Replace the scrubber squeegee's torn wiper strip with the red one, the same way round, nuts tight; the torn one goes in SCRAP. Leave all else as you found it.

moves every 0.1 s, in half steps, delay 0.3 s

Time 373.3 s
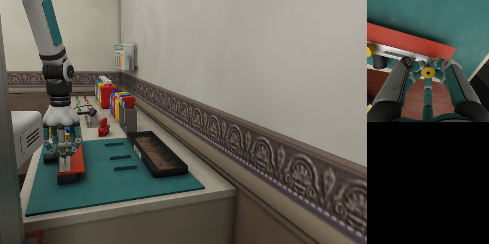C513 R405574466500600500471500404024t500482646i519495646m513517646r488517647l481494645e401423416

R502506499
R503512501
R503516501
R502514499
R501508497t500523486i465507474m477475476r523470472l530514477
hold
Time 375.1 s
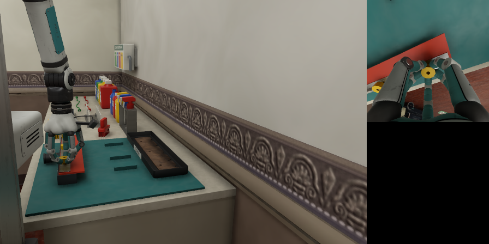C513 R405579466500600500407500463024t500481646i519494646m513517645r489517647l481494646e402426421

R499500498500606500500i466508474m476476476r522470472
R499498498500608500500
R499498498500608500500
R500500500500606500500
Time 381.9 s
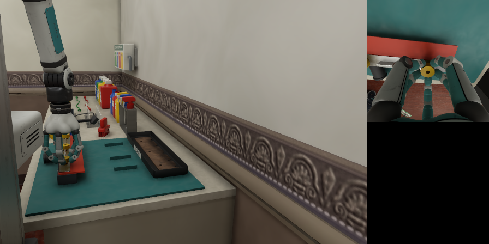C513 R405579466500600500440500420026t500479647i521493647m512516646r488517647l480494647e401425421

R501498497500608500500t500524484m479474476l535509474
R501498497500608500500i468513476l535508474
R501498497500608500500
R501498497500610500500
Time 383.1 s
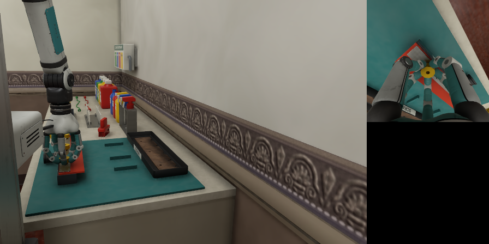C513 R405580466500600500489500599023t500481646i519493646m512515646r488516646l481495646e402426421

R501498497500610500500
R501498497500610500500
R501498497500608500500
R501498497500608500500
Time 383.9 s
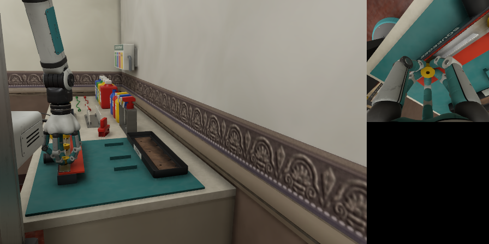C513 R405580466500600500598500519023t500480646i519493646m512516646r488516646l481495646e401426422

R501498497500608500500
R501498497500608500500t500520488i474511481m482478481r517476481l530506480
R501498497500608500500t500508496i489505494m493491494r507490494l512502494
R501498497500606500500t500499500i500500501m500500501r501500500l501500500
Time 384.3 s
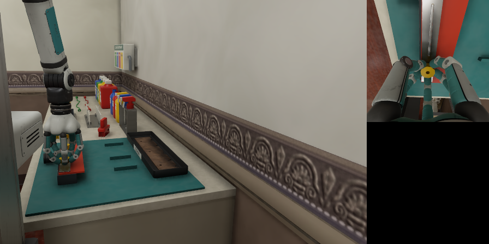C513 R405580466500600500576500435023t500480646i519493646m512515646r488516646l481495646e401426422

R501498497500574500500i501500500m500501500r500501500l499500500
R501498497500528500500m500501500
R502492499500470500500t500500499i500501499m500501499r499500499l500500499
R502486499500424500500t500498499i502500499m501502499r498501499l499499499
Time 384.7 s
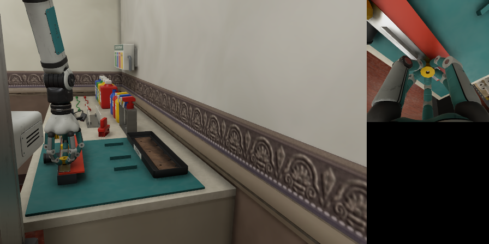C513 R405580466500600500516500401027t500478646i521492647m513516647r487517647l479494647e402426421

R501484497502400499500t500494499i505499499m503505499r496505499l494497499
R499490498501394502500t500494500i505499500m504506500r497506500l493497499
R500496500500394500500i504499501m503504501r498504501l495498500
R502500499500394500500t500499501
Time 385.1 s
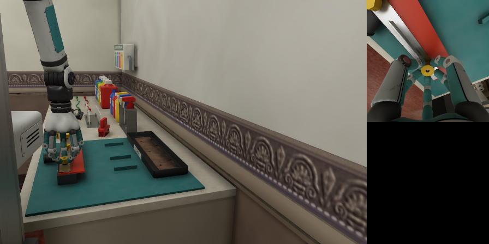C513 R405578466500600500556500417032t500475646i523492646m514519645r485519646l477493646e401425420

R501500497500394500500l500500501
R501498497501394502500
R502498499501392502500
R502498499500392500500
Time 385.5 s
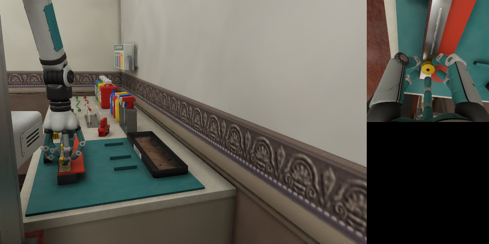C513 R405578466500600500596500471041t500471646i527491646m517523646r483523647l472491646e401424419

R501500497500394500500
R501500497500394500500
R502498499500394500500
R502498499500394500500
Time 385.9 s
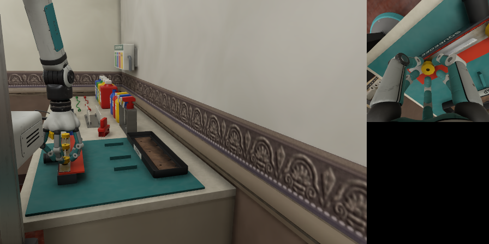C513 R405578466500600500583500556041t500472647i527491647m517523646r483523647l473492647e401424419

R501498497500394500500
R501498497500394500500
R499498498500394500500
R500500500500394500500
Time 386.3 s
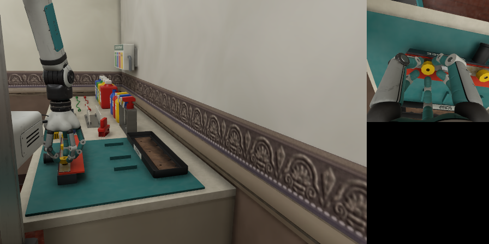C513 R405578466500600500529500596041t500472647i527491647m517523646r483523647l473492647e401424419

R502500499500394500500
R502498499500394500500
R501498497500394500500
R501498497500392500500
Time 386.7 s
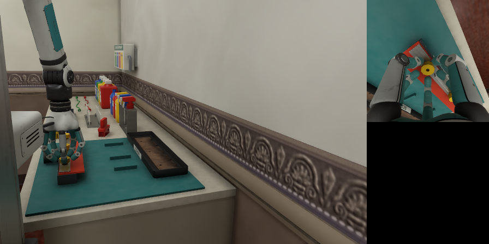C513 R405578466500600500453500588041t500472647i527491647m517523646r483523647l473492647e401424419

R501498497500392500500
R501498497500394500500
R501498497500394500500
R501500497500394500500
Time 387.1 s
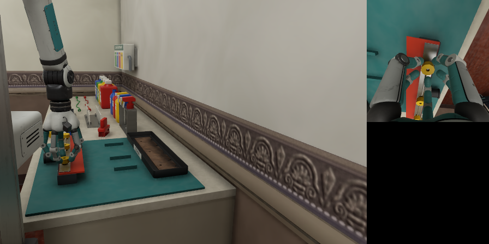C513 R405578466500600500404500529041t500472647i527491647m517523646r483523647l473492647e401424419

R502500499500394500500
R502498499500394500500
R501498497500394500500
R501500497500398500500
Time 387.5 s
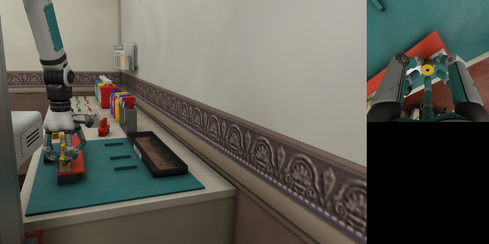C513 R405578466500600500416500445041t500472647i527491647m517523646r483523647l473492647e401425420

R499504498500432500500
R500510500t500501500i499500500m499499500r501499500l502500500
R502510499501496502500t500505500i496502500m497497500r503496500l505501500
R504506499m497496500l505501500
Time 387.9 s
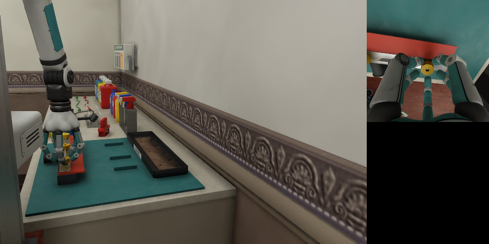C513 R405578466501600500469500405041t500472647i527491647m517523646r483523647l473492647e401425420

R501502497500500500500t500505500i495502500m497496500r503495500l505502500
Rt500505500i495501500m497496500r504495500l505502500
Rt500505500i495501500m497496500r504495500l505502500
Rt500500499i495501500m497496500r502497500l506502500
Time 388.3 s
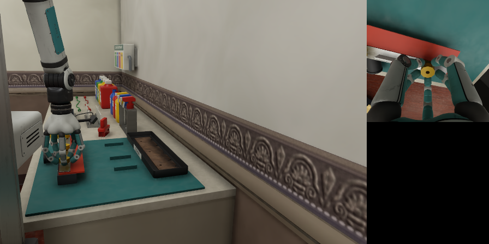C513 R405580466500600500471500404032t500476647i523493647m514520647r486519647l477493647e402426422

R501498497500506500500t500506497i493502497m496494497r505493496l507502496
R501500497500540500500t500516491i480506488m488483488r513482487l520506487
R501500497500580500500t500525485i469510477m481474477r520473476l532510476
R501498497500602500500t500527483i467512474m479473475r521470473l534511474
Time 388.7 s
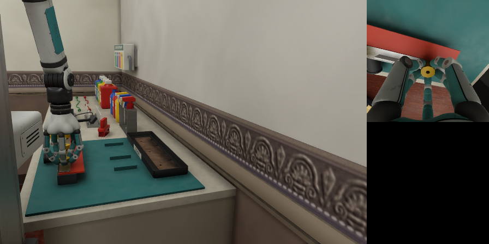C513 R405580466500600500470500405028t500477647i520493648m513518648r487517648l480494648e401426421

R501498497500608500500r519470474
R501496497500610500500m480474476l534509474
R501496497500610500500t500525484
R501496497500608500500i469513476r518469474l534508474
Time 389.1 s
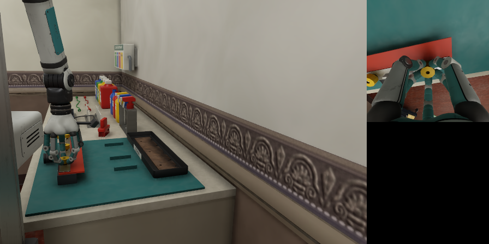C513 R405580466500600500417500445024t500479646i518493646m512516646r490517646l481495646e402426422

R501496497500608500500
R501496497500608500500
R501496497500608500500
R501496497500608500500
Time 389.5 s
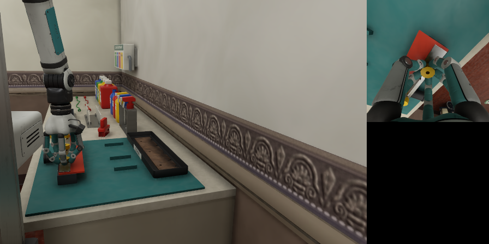C513 R405580466500600500401500511024t500479646i518493646m512516646r490517646l481495646e402426422

R501496497500608500500
R501496497500608500500i469514476r517468474l534508475
R501496497500610500500
R501496497500610500500
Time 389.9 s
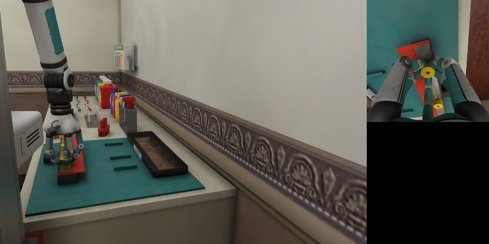C513 R405580466500600500438500579024t500479646i518493646m512516646r490517646l481495646e401426422

R501496497500608500500
R501496497500608500500
R501496497500608500500i468511476m483471477r519470474l533512475
R501496497501608502500
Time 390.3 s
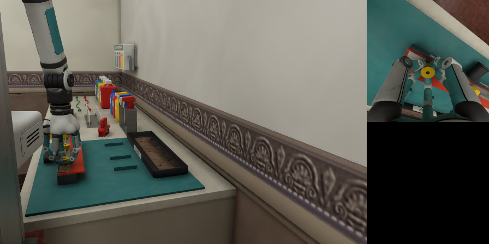C513 R405580466501600500523500597024t500480646i519495646m510517646r487515646l482492646e401426422

R501496497501608502500t500524485i468508476m486470476r521471474l532515474
R501496497500608500500
R501496497500608500500
R501496497500610500500
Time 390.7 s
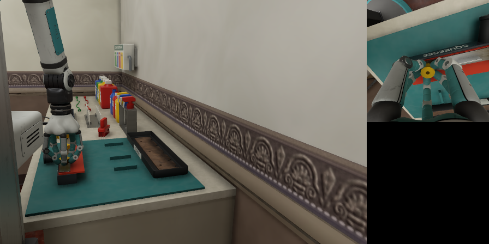C513 R405580466500600500585500552024t500480646i519496646m509518646r486515646l482492646e402426422

R501496497500610500500i468508476m486469476r521471474l532515474
R501496497500608500500
R501496497500608500500l531516474
R501496497500608500500t500524486i468508477m485471477r520473476l531514476
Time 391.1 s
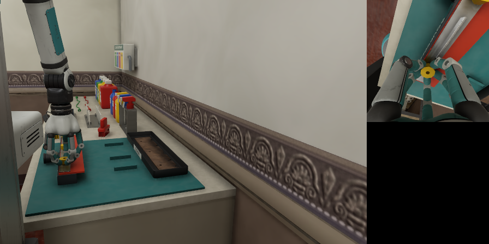C513 R405580466500600500597500475024t500480646i519496646m510517646r487515646l482492646e402426422

R501496497500608500500t500512494i483504490m493485491r510485490l516508490
R501496497500608500500t500500499i500501500m499500500r500499500l500499500
R501496497499586498500t500499500i500501500m500501500r499500500
R501496497499544498500i500501500r499500500l500499500
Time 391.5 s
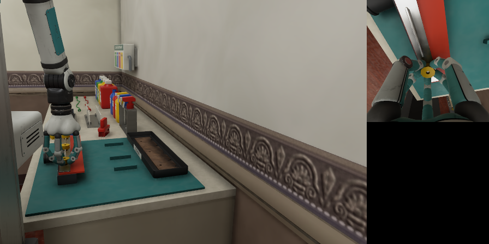C513 R405580466500600500550500414024t500479646i519495646m510517646r488515646l482493646e402426422

R500494500500488500500t500500499i500501499m500500499r500500499l500500499
R502488499501436502500t500500499i501500499m500501499r499501499l499500499
R502484499500404500500t500496499i505499499m503504499r497504499l495499499
R501488497500394500500t500495501i506497500m505504500r496507500l493499500
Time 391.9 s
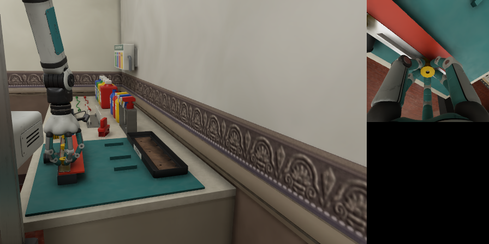C513 R405580466500600499520499402029t500477647i522494647m511519646r486517647l480491647e401426422

R499496498500394500500t500496501r497506500l493500500
R502498499501394502500m503501501r499503500l497500500
R502498499501394502500t500499500i501499500r500501500l499501500
R501498497500394500500
